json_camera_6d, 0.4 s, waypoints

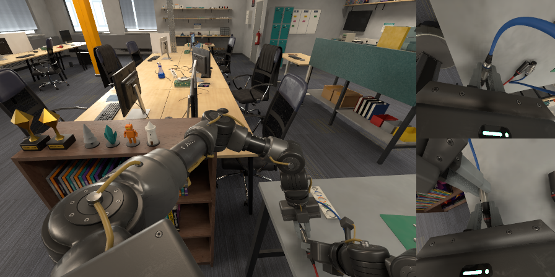R 318 343 583, -13 35 93, 97 22 5, 18. L 319 319 621, 26 94 22, 95 -21 -23, 18. Base. Camera 642, 0 -84 -55
{"right": {"position": [0.318, 0.343, 0.583], "rotation": [0.189, -0.908, 0.373, 0.973, 0.224, 0.052], "gripper": 0.018}, "left": {"position": [0.319, 0.319, 0.621], "rotation": [0.168, -0.269, 0.948, 0.952, -0.207, -0.227], "gripper": 0.018}, "base": [0.000, 0.000, 0.000]}

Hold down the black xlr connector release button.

{"right": {"position": [0.319, 0.343, 0.582], "rotation": [0.190, -0.909, 0.371, 0.973, 0.224, 0.050], "gripper": 0.000}, "left": {"position": [0.319, 0.309, 0.637], "rotation": [0.170, -0.268, 0.948, 0.952, -0.205, -0.229], "gripper": 0.000}, "base": [0.000, 0.000, 0.000]}
